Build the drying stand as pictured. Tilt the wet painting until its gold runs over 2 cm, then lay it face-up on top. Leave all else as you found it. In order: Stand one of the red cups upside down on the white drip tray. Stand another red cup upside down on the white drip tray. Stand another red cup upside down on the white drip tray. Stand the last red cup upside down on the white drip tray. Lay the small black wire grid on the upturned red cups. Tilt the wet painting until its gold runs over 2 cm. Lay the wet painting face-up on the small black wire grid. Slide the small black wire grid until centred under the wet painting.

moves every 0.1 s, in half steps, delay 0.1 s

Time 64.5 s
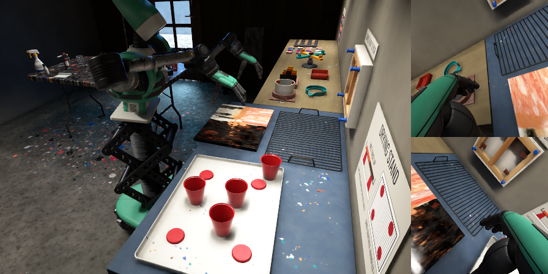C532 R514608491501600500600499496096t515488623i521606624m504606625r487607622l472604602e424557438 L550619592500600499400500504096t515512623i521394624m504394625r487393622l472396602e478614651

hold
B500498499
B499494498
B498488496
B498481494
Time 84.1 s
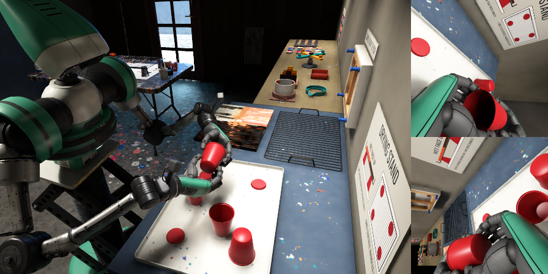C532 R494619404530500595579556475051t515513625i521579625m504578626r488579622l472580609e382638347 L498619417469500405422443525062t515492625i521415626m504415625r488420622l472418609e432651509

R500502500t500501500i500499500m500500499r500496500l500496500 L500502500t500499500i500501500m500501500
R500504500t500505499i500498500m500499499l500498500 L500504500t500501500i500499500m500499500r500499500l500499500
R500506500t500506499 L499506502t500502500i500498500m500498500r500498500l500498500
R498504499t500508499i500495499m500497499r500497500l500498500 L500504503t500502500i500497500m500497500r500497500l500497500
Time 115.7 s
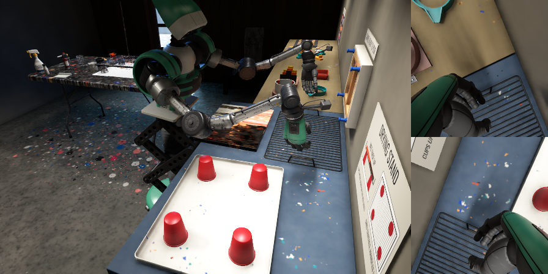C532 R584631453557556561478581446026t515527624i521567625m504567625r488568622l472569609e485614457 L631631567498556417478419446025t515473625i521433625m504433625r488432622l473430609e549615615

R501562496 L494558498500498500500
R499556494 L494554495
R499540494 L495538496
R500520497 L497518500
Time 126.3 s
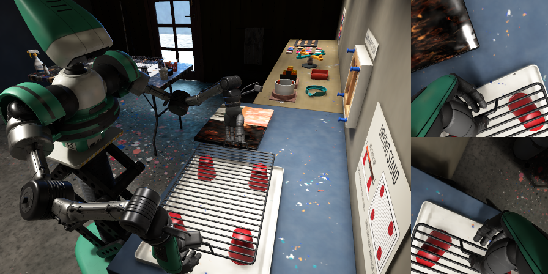C532 R486634345549558566475581447022t515529624i521565625m504567626r488566621l472571609e395611365 L524635462501558418488419443016t514470624i522439625m504439625r487440621l473435609e460625533

R492452491494522485500 L499452512497478485500t500498500i500499500
R496444499494522485500 L496442502497478485500t500496501
R496454502496518489500 L496454499497482488500
R499472502498510493500 L498472499499490492500
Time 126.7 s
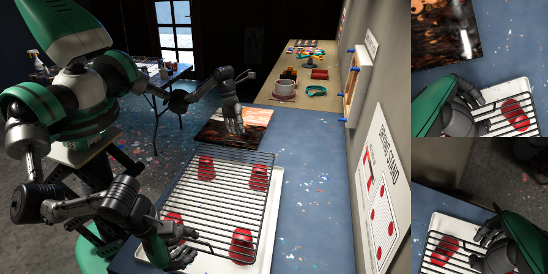C532 R485624342563555555476581447022t515529624i521565625m504565626r488566621l472568609e390613363 L525625465519555418488419443024t515473624i521434625m504435625r487434621l473432609e460625535

R500486500 L500488500500496497500
hold
R500498500500500500500
hold
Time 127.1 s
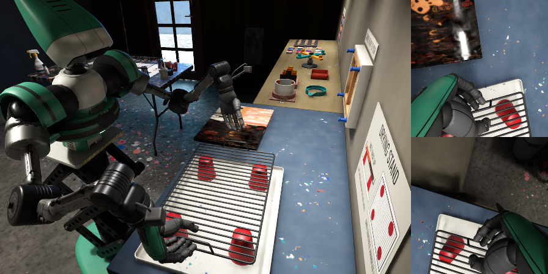C532 R484620342567553551476581447022t515529624i521565625m504565625r488566621l472568609e389613363 L525621465524553419488419443022t515472625i521434625m504435625r487434621l473432609e460625535

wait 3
L500500497
hold
L498498499
hold
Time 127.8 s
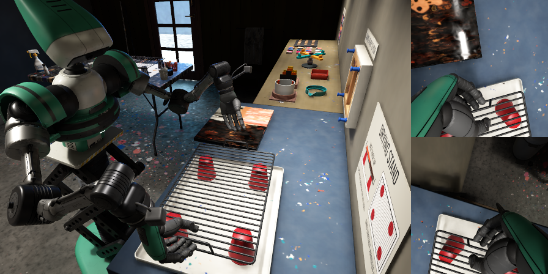C532 R485620342567553551476581447022t515529624i521565625m504565625r488566621l472568609e389613363 L525621465524553419488419443022t515472625i521434625m504435625r487434621l473432609e460625535

hold
B500501500
B498504500
B495509500
R499498504 B493514500
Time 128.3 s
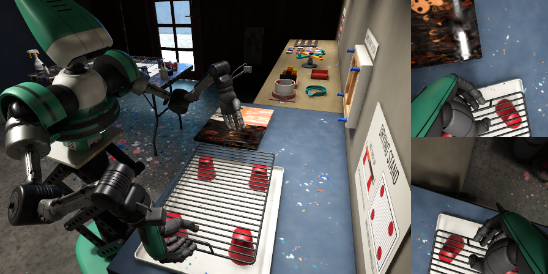C532 R485621343567553551476581447022t515529624i521565625m504565625r488566621l472568609e389613364 L525621466524554419488419443022t515472625i521434625m504435625r487434621l473432609e460625536

B490519500
B488524500
B486529499
B484533499
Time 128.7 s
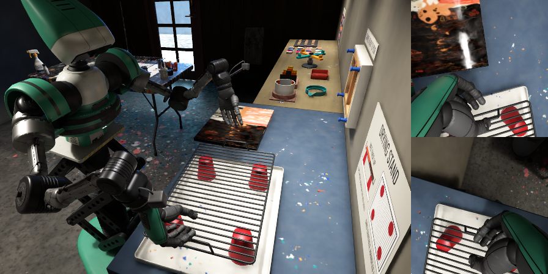C532 R483621353567553551476581447022t515529624i521565625m504565625r488566621l472568609e388613372 L524621476524553419488419443022t515472625i521434625m504435625r487434621l473432609e459625544

B482537500
B480540500
B478543499
B477546499
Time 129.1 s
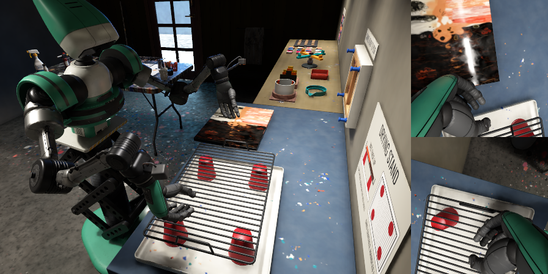C532 R482621371567553551476581447022t515529624i521565625m504565625r488566621l472568609e386613390 L522621494524553419488419443022t515472625i521434625m504435625r487434621l473432609e458625561

B476549500
B475551500
B474552499
B473553499
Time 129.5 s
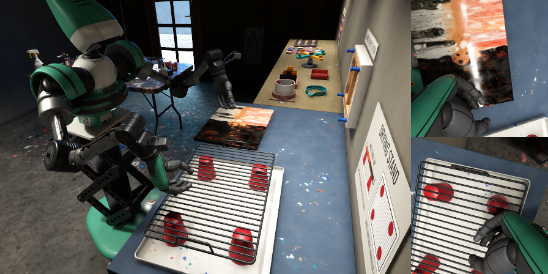C532 R479621395567553551475581447022t515529624i521565625m504565625r488566621l472568609e384613413 L520621517524553419488419443022t515472625i521434625m504435625r487434621l473432609e456625585

B473554500
B473554500
B474553499
B474552499
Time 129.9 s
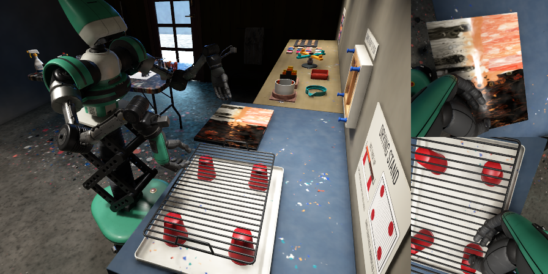C532 R477620421567553551475581447022t515529624i521565625m504565625r488566621l472568609e381613439 L518621543524553419488419443022t515472625i521434625m504435625r487434621l473432609e453625610

B475550499
B476548500
B477546500
B479543500
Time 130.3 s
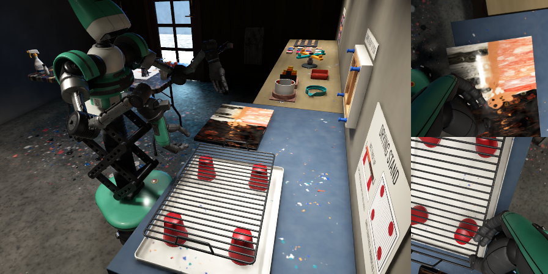C532 R474620444568553551475581447022t515529624i521565625m504565625r488566621l472568609e379613463 L515621567524553419488419443022t515472625i521434625m504435625r487434621l473432609e451625634

B480540499
B482536499
B484533500
B486528500
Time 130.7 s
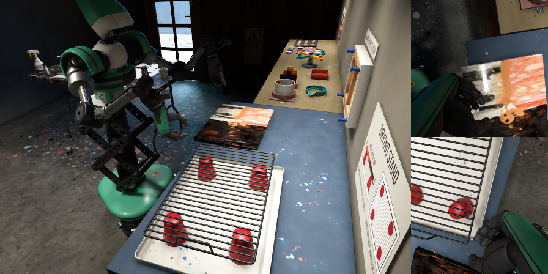C532 R472620463568553551475581447022t515529624i521565625m504565625r488566621l472568609e377613482 L514621586524553419488419443022t515472625i521434625m504435625r487434621l473432609e450625654

B488524500
B491519500
B493514500
B496508499
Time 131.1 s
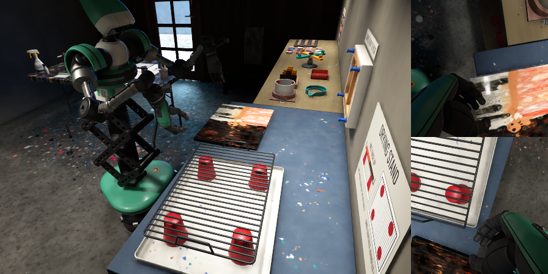C532 R472620474568553551475581447022t515529624i521565625m504565625r488566621l472568609e376613494 L513621596524553419488419443022t515472625i521434625m504435625r487434621l473432609e449625666

hold
hold
hold
hold
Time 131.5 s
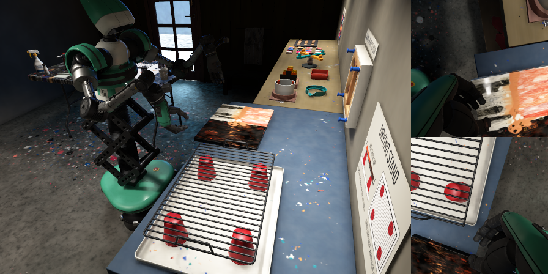C532 R471621475568553551475581448022t515529624i521565625m504565625r488566621l472568609e376613497 L513621597523553419488419443022t515472625i521434625m504435625r487434621l473432609e449625668

hold
R498500506501500498500 L499502502497500500500
R497506510502500497500 L496506499496500499500
R496518525508500493500 L487516497490502500500
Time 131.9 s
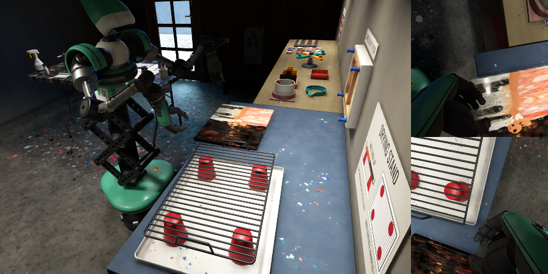C532 R471621476568553551476582448022t515529624i521565625m504565625r488566621l472568609e375613497 L513621597523552418488418444022t515472625i521434625m504435625r487434621l473432609e449625668

R493528542511502489500t500497500i500503500m500503500r500503500l500503500 L480526497483502499500t500502500i500498500m500497500r500497500l500498500
R487540566514502485500t500493500i500507500m500507500r500507500l500507500 L471540495478502499500t500507500i500493500m500493500r500493500l500494500
R485550582516502482500 L465550493477502497500i500494500m500493500l500494500
R485558592518500483500 L460558492477504497500
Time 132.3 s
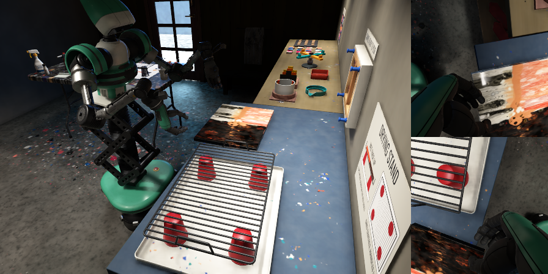C532 R470628486573542554483588455031t515524624i521570625m504570625r488571621l472573609e369622499 L508628596523541412486412455031t515476625i521430625m504430625r487429621l473428609e442632671

R484560596518500483500 L460560490478504499500
R486560597518500483500 L460560490477504500500
R487560596517502485500 L460560490476502499500
R491560594517502485500 L461560488476502499500
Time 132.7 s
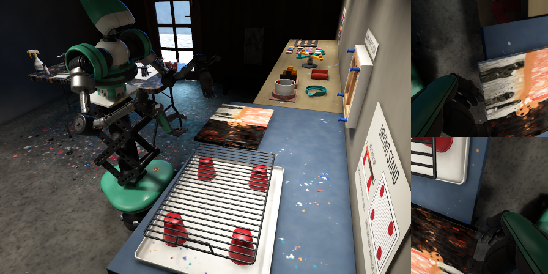C532 R467640507578525557494594467035t515522624i521572625m504572626r488573621l472575609e357637508 L499640593521525405484405471036t515479625i521428625m504427625r487427621l473425609e428644676

R499560590516500482500 L468560486477504497500
R510560583516500482500 L476560482478504499500
R519560577517502485500 L483560482478502499500
R524556571515502487500 L487554480477502500500
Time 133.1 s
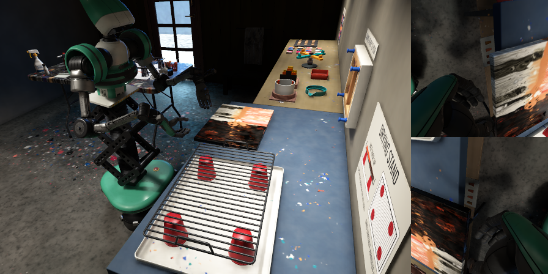C532 R468652526581508559506598479035t515522624i521572625m504572626r488573621l472575609e348648521 L493653590519508402483402488036t515479625i521428625m504427625r487427621l473425609e414651679

R523550563514502485500 L491550483480504500500
R520540550514502485500 L492540484481504498500e477508497
R513530535511502489500 L496530489483502499500
R509518522508500493500 L498518493490500500500
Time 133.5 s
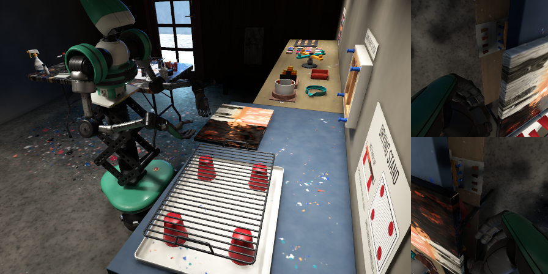C532 R472662539581493558516598489035t515522624i521572625m504572626r488573621l472575609e347653533 L491662586517493402482402504036t515479625i521428625m504427625r487427621l473425609e406654677

R503508510505500496500 L498506496496500499500
R500502503 L498502499497500500500
hold
hold
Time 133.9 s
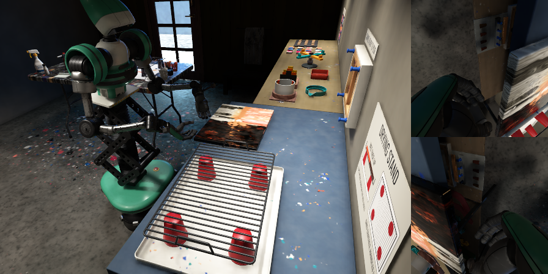C532 R473663541581489557518598492035t515522624i521572625m504572626r488573621l472575609e347654536 L491663586517489402482402508036t515479625i521428625m504427625r487427621l473425609e404654676

hold
hold
hold
R500500497
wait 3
R503498500 L503500500
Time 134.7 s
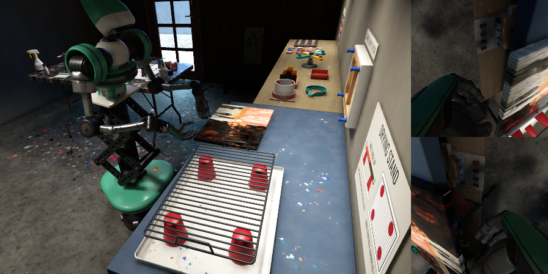C532 R473664540581489557518598492035t515522624i521572625m504572626r488573621l472575609e347654536 L491663586517489402482402508036t515479625i521428625m504427625r487427621l473425609e404654676

R507498498 L507500498
R518500493 L517498491
R529500489 L529498485
R539500485 L542500482
